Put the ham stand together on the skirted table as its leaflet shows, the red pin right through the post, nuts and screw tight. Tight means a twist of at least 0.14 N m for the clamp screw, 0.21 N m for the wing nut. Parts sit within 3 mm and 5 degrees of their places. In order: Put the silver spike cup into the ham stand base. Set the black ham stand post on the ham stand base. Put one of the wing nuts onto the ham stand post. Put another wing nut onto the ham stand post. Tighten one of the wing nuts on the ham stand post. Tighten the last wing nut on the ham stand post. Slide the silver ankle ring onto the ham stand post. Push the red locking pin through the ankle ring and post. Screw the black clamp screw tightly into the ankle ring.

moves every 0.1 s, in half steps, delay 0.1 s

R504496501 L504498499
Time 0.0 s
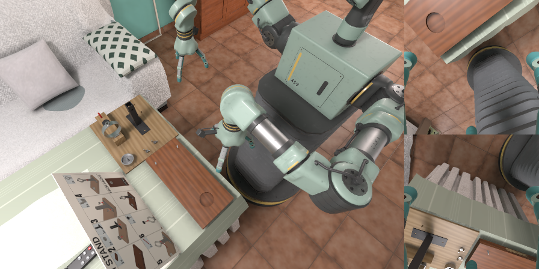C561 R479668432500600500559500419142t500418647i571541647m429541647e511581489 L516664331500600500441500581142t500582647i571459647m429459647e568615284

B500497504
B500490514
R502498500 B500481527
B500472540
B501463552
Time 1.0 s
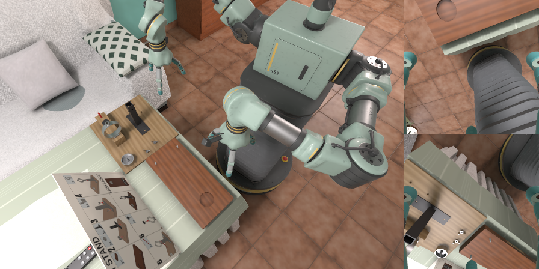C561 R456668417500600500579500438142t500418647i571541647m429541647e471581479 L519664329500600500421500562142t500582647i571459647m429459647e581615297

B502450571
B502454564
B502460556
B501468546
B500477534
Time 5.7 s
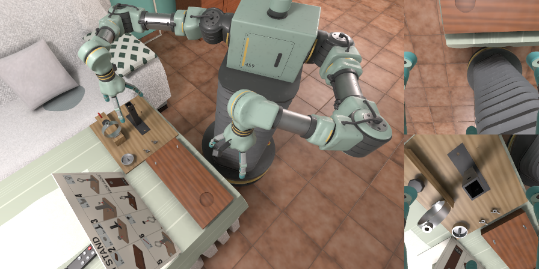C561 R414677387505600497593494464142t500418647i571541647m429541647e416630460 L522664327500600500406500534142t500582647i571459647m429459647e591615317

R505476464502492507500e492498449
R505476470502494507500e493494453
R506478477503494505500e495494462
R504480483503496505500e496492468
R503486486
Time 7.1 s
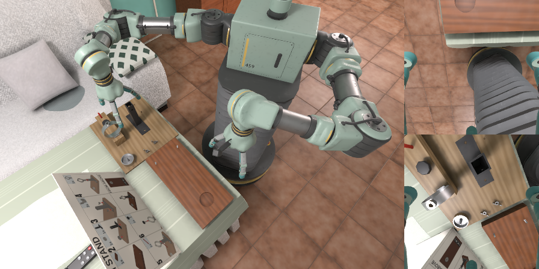C561 R414672379500600500595500469142t500418647i571541647m429541647e415629448 L522664327500600500406500534142t500582647i571459647m429459647e591615317

hold
hold
R502496499 L508498500500496500500t500499500i499501500m501501500
R501496480 L533500498500476502500t500495500i496503500m504503500
R499498456t500504500i497498500m503498500 L562504493501452504500i496502500m504502500
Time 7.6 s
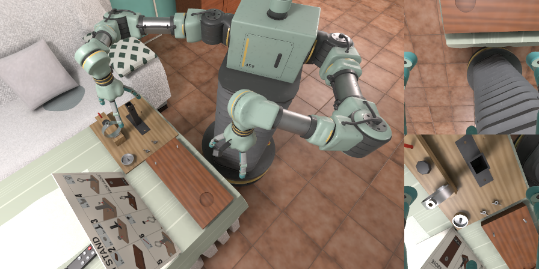C561 R414671379500600500595500469142t500418647i571541647m429541647e415628448 L523664327500600500405500533142t500581647i570460647m430460647e591615317

R496524427t500512500i490494500m510494500 L585506489502432507500t500495500i496502500m504502500
R494554403500498502500i490494500m510494500 L596508487503424505500t500496500i496502500m504502500
R494584395t500510499i491495499m509495499 L598508488503420505500i496502500m504502500
R491600397t500506500i491495500m509495500 L596508489505420505500t500497500i496502500m504502500
R493614407t500505500i490495500m510495500 L596508489505420505500t500497500i496502500m504502500
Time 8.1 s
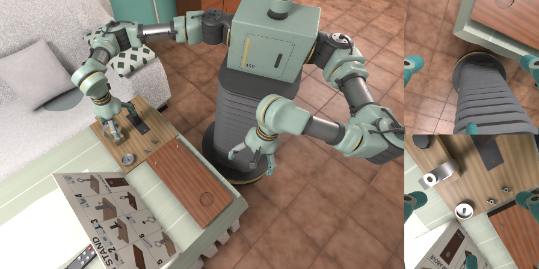C561 R413680363500600501595500470120t500432647i559534647m441534647e415632434 L539666325496600501401496486130t500574647i563464647m437464647e607621315

R493622420t500505500i490494500m510494500 L598508490505420505500i496502500m504502500
R497624437t500506500i490494500m510494500 L599508490507422504500t500497500i497502500m503502500
R498618452t500508500i490494500m510494500 L600508488507422504500t500497500i497502500m503502500
R500602467t500508500i490494500m510494500 L598508488507422504500t500497500i497502500m503502500e597544525
R501582480t500509500i491495500m509495500 L598510488509420504500t500497500i496502500m504502500
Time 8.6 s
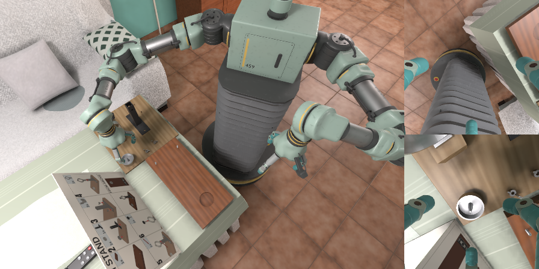C561 R411702349500600501595500470094t500440647i545526647m455526647e419643419 L556667322492600502420495440120t500569647i559466647m441466647e628628317

R501552490t500509500i496498500m504498500 L598510490510420502500t500497500i496502500m504502500
Rt500509500i496498500m504498500 L598508488510420502500t500497500i496502500m504502500
R502506500t500510500 L598508488510422502500t500497500i496502500m504502500
Rt500503500i493496499m507496499 L598508488512422503500t500496500i496502500m504502500
Rt500514497i480488494m520488494 L598508490512422503500t500496500i496502500m504502500
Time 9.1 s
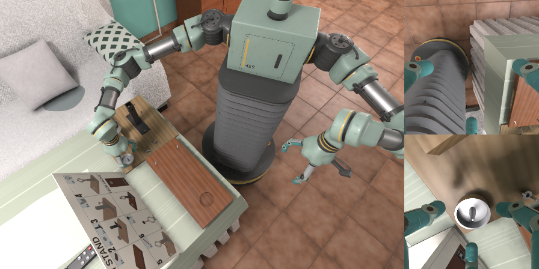C561 R411713346500600500595500470070t500456647i536521647m464521647e421649416 L577670319488599503469499405108t500564647i553469647m447469647e648636324

Rt500504499i496498499m504498499 L596508489514422503500t500496500i496503500m504503500
Rt500501500i506503501m494503501 L596508489514422503500t500497500i496503500m504503500
L596508487514422503500t500496500i496503500m504503500
L598508488514422503500t500496500i496502500m504502500
L596508487514422502500t500496500i496502500m504502500
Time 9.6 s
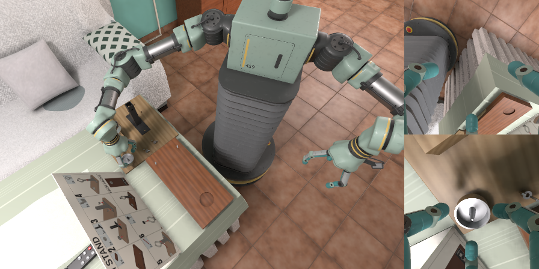C561 R411713346500600500595500470064t500459646i534520646m466520646e421649416 L596672316483598504524508403095t500558647i547473647m453473647e666640336

L591508490514426502500t500496500i496502500m504502500
L581506492514434502500t500496500i496502500m504502500
L557504494510454501500t500496500i496503500m504502500
Lt500496500i496503500m504503500
Lt500496500i496503500m504503500
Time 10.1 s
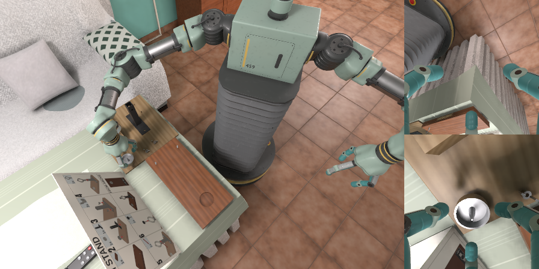C561 R411713346500600500595500470066t500459646i536521646m464521646e421649416 L612674314480598505563517424083t500552647i541476647m459476647e679639348

Lt500495500i496502500m504503500
L501498502t500495500i495502500m505502500
Lt500495500i495502500m505502500
Lt500495500i495502500m505502500
Lt500495500i495503500m505503500
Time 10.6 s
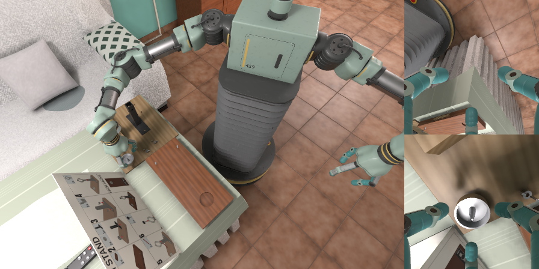C561 R411713346500600500595500470066t500459646i536521646m464521646e421649416 L613674314480598505565517426068t500545647i535479647m465479647e679639349

R500498502 L501496504t500495500i495503500m505503500
Lt500495500i495503500m505503500
L501496504t500495500i495503500m505503500
Lt500494500i495503500m505503500
Lt500494500i495503500m505503500
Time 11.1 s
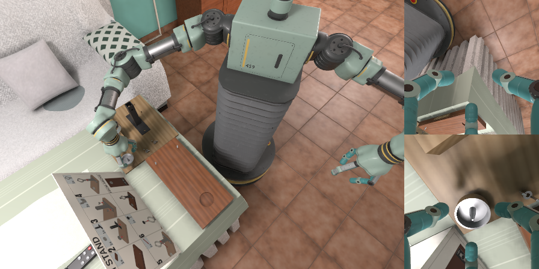C561 R411713346500600500595500470066t500459646i536521646m464521646e421649416 L613673314480598505565517426052t500537647i528483647m472484647e679639349

Lt500494500i495503500m505503500
Lt500494500i495503500m505503500
Lt500494500i495503500m505503500
Lt500494500i495503500m505503500
Lt500494500i495503500m505503500
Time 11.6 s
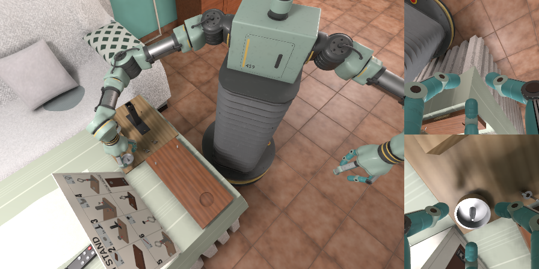C561 R411713346500600500595500470066t500459646i536521646m464521646e421650416 L613673314480598505565517426035t500528647i521488647m479488647e680639349

Lt500494500i495503500m505503500
R499502504 Lt500494500i495503500m505503500
R501514504 Lt500494500i495503500m505503500
R501528504 Lt500494500i495503500m505503500
R501536504 Lt500494500i495503500m505503500
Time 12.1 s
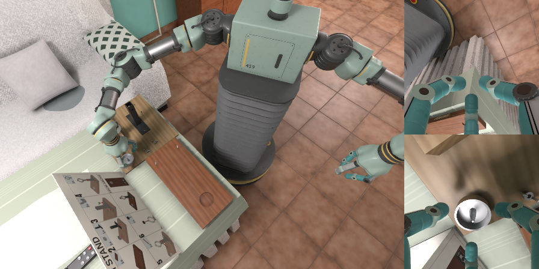C561 R411715346500600500595500470066t500459646i536521646m464521646e421650416 L613673314480598505565517426018t500519647i514492647m486492647e680639349

R501536504 Lt500494500i495503500m505503500
R501524502498502500500 Lt500494500i495503500m505503500
R501510502 Lt500494499i495503499m505503499
Lt500494499i495504499m505503499
R501498502500500500500 Lt500495500
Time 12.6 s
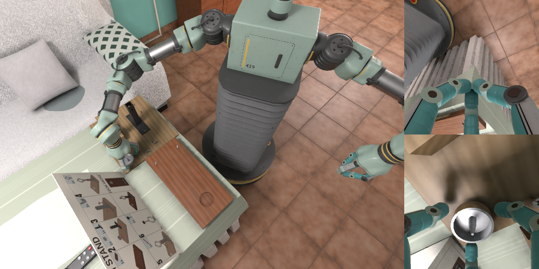C561 R411720346500600500595500469066t500459646i536521646m464521646e422653416 L613673314480598505565517426001t500509646i507496647m493496647e679639349

Lt500495500
Rt500501500i499499500m501499500 Lt500497498i495503497m505503497
Rt500509500i491495500m509495500 Lt500496497i492504496m507504496
Rt500502500i496498500m504498500 Lt500496497
Ri499500500m501500500 Lm507504497
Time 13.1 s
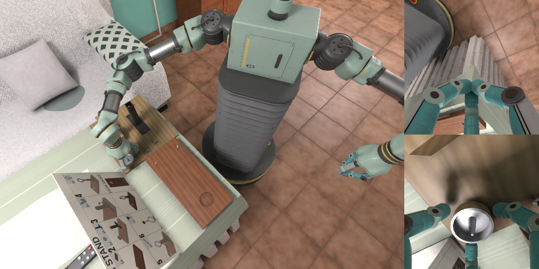C561 R411720346500600500595500469058t500464646i532518647m468518647e422653416 L613673314480598505565517426000t500508647i506496647m494496647e679639349

Rt500504500i496498500m499501500
Ri494497499m506497499
Rt500510498i489493497m512493497
Rt500510497i486492495m516491495
Rm514492495 Li494504496
Lm506504496
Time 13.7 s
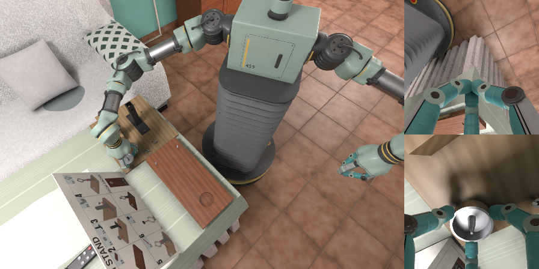C561 R411720346500600500595500469051t500467646i529516646m470517646e422653416 L613673314480598505565517426000t500508647i506497648m494497648e679639349

hold
Rm513493496
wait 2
R518466492
R542438480
R578422462
R608424449
R629442438
R639456432 Lm505503497
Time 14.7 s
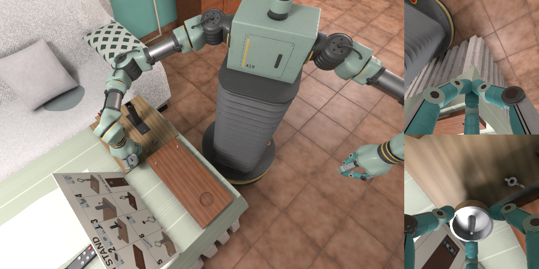C561 R418712343500600500595500469050t500467646i529516646m471517646e423650412 L613673314480598505565517426000t500508647i506497647m494497647e680639349

R644472429 Lt500496498i495504497
R646482430
R648492430502500499500
R648498430
R648502428 Li495503497
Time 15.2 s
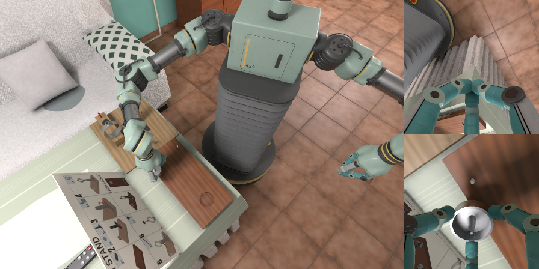C561 R449706327500600500595500469050t500468646i529516646m471517646e431650395 L613674314480598505565517426000t500508647i506497647m494497647e679639349

R648506430e590500399
R646508430
R644506429
R636508435
R624512441e606494424
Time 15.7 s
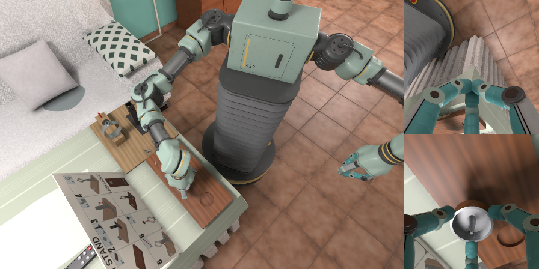C561 R479707311500600501595500469050t500468646i529516646m471517646e449650375 L613674314480598505565517426000t500508647i507497647m494497647e680639349

R598520455
R570524466
R539520483
R520512495
hold
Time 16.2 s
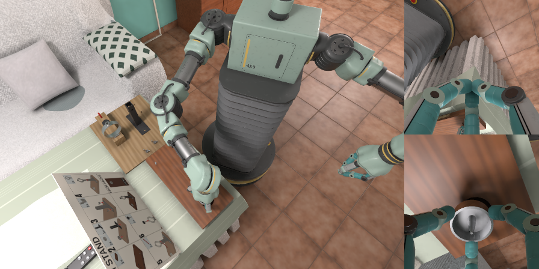C561 R498712302500600501595500469050t500468646i529516646m471517646e465651364 L613674314480598505565517426000t500508647i507497647m494497647e680639349

R501498502
hold
Lt500496498
R500498502
R499500504500500502500
R499504504
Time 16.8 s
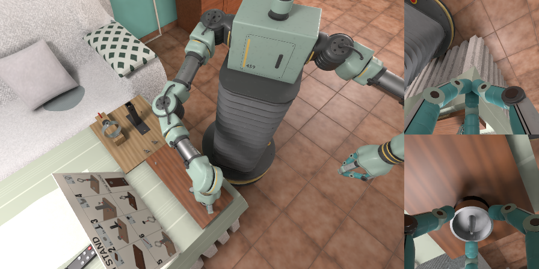C561 R499713301500600501595500469050t500468646i529516646m471517646e466651364 L613674314480598505565517426000t500508647i507497647m494497647e680639349

R499508504
R499508504
R499508504
R499508504
R499510504
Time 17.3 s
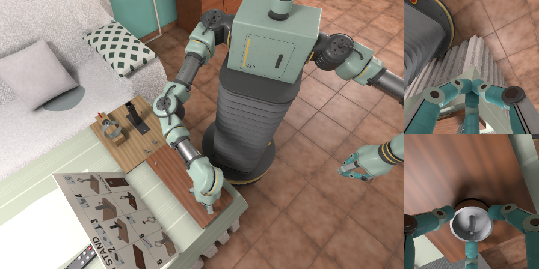C561 R499715301499600501595501469050t500468646i529516646m471517646e466652364 L613674314480598505565517426000t500508647i507497647m494497647e680639349

R500510502
R500508502
R500506502
hold
R500496502
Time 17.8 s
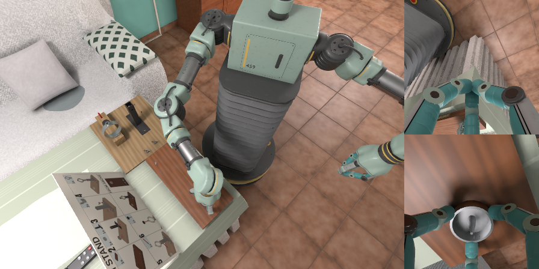C561 R499717301499600501595501469050t500467646i529516646m471517646e467654364 L613673314480598505565517426000t500508647i507497647m494497647e680639349

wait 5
R499498504t500508497i488495496m511493496 Lm504504497
Rt500504499i495498499m505497499
R497498503t500499500i501500500m500501500
R497498503502500500500t500498500i502501500m499501500 Lm505503497
Rt500497500i502501500m498502500
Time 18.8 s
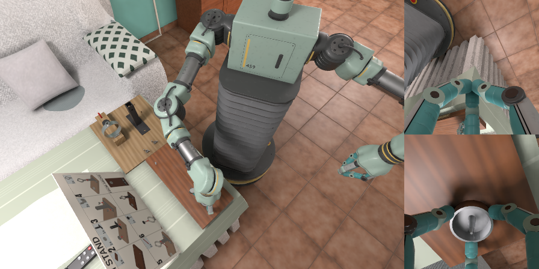C561 R499716301499600501595501469052t500467646i529516646m470517646e467654364 L613674314480598505565517426000t500508647i506497647m493497647e680639349

Rt500496500i503502500m497502500
Rt500492500i507504500m492504500
Rt500493500i506504500m494503500
Lt500497498
Ri502502500
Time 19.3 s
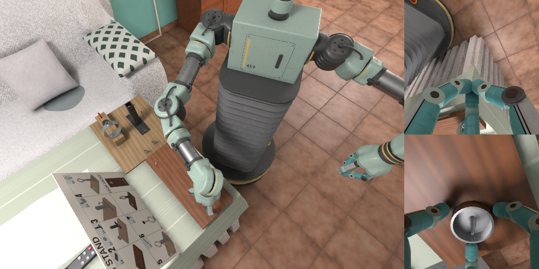C561 R499717301499600502595501469067t500459646i536520646m463521646e467653364 L613674314480598505565517426000t500508647i506497647m493497647e680639349

Rt500499500
Lt500496498
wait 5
R497498503
hold
hold
hold
R485464519498496500500t500505500i495497500m505497500
R468430537498494500500t500511500i490494500m510494500 Lm504503497
R442408566498488500500t500511500m510494500
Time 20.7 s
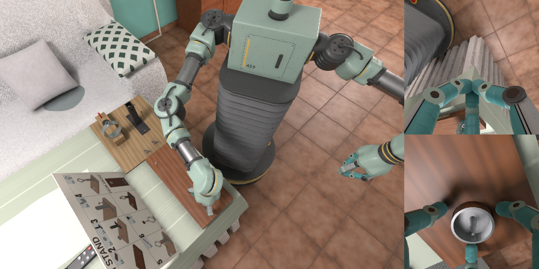C561 R498716302499600502595501470069t500458646i537521646m463521646e466653364 L613674314480598505565517426000t500509647i506497647m493497647e680639349

R421408591500484498500t500502500i496498500m504498500
R406416608500482498500t500501500i498499500m502499500
R398424617500482498500t500502499i497498499m503498499
R395434622502480500500t500508499i491495498m509495498
R390444625502480500500t500499500i499500500m501500500
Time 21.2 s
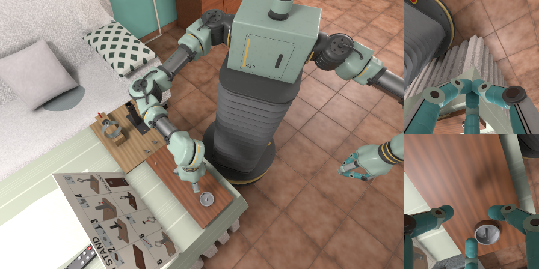C561 R483699319500600500598500479049t500466646i528516646m472516646e444643377 L613673314480598505565517426000t500509646i506497647m493497647e680639349

R389454629502480500500t500503500i496498499m504498499
R387460628500480498500t500499501i503502501m497502501
R387466628500480498500
R387470630500480498500
R387474630500480500500
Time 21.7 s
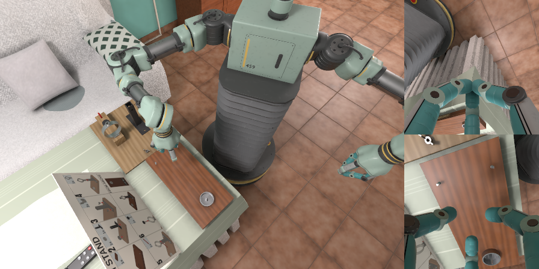C561 R461690344500600500600500493043t500470646i525515646m475515646e424636403 L613674314480598505565517426000t500509646i506497647m493497647e680639349

R387476630500480500500
R388476631502480500500
R389476629502480500500 Lm505503497
R389476629500480500500
R389476627500482500500
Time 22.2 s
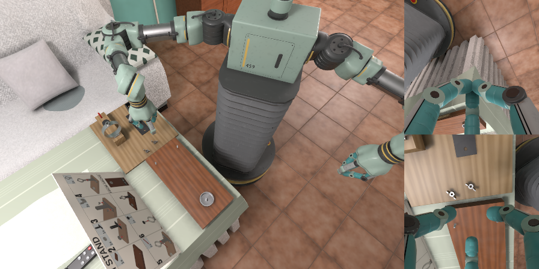C561 R439685369500600500600500507045t500469646i526515646m474515646e415631436 L613673314480598505565517426000t500509646i506497647m493497647e680639349

R395480622500482500500
R404486612500484500500 Li496502497
R422498589500486500500
R442510568
R467512541
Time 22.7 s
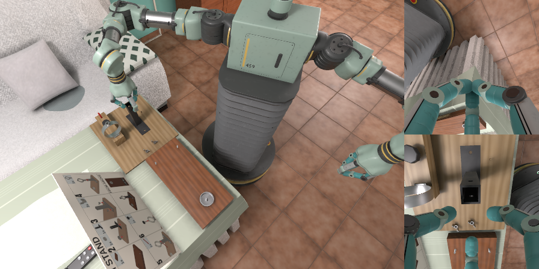C561 R418682393501600499598499519045t500469646i526515646m474515646e417628463 L613673314480598505565517426000t500508646i507497647m493497647e679639349

R484508521
hold
hold
hold
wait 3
R504498501
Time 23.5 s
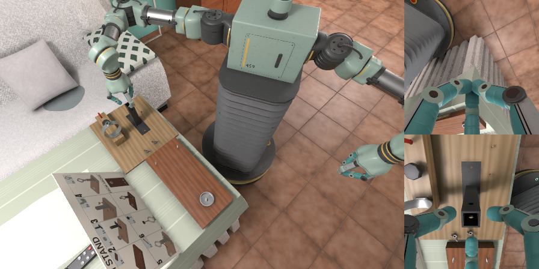C561 R414684398501600499598499521045t500469646i526515646m474515646e419628468 L613673314480598505565517426000t500508646i507497647m493497647e679639349

hold
hold
R502498500
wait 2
R502514500 Li495503497
R502530499501498502500
R502542499 Li495503498
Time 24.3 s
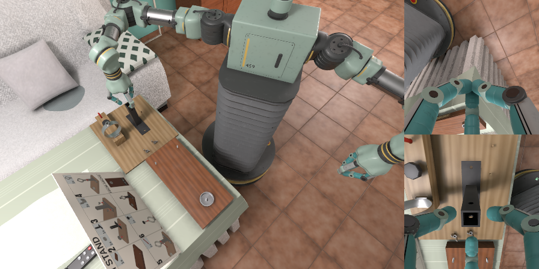C561 R414684398501600499598500521045t500469646i526515646m474515646e418628468 L613673314480598505565517426000t500508646i507497646m493497647e679639349

R502542499
R502530500
hold
hold
hold
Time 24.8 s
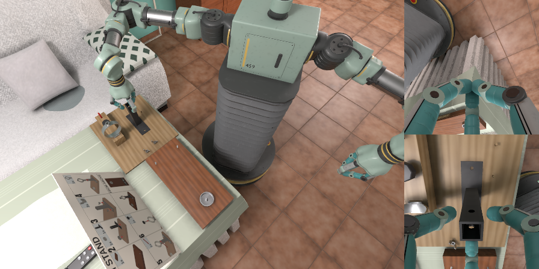C561 R414692397500600500598500522045t500469646i526515646m474515646e418629467 L613673314480598505565517426000t500508646i506497647m493497647e679639349

hold
Rt500504500i497498500m503498500
Rt500511500i491495500m509495500
Rt500505498i494496498m506496498
Rt500502500i499499500m501499500
Ri501501500m503498500
